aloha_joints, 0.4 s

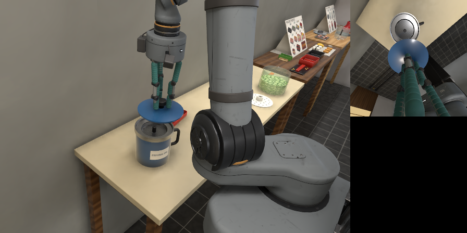R joints -43 70 11 108 -20 71 -46, 450 -33 1082, -1 -1 -100, 0 -100 1, 28. Torso joints 810. Base. Camera 29 469 1462, 49 -68 -54, -76 -64 11
[-0.755, 1.218, 0.194, 1.894, -0.354, 1.244, -0.799, 0.22, 0.810, 0.000, 0.000, 0.000]

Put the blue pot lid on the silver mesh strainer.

[-0.704, 1.205, 0.467, 1.756, -0.294, 1.064, -0.779, 0.00, 0.808, 0.000, 0.000, 0.000]
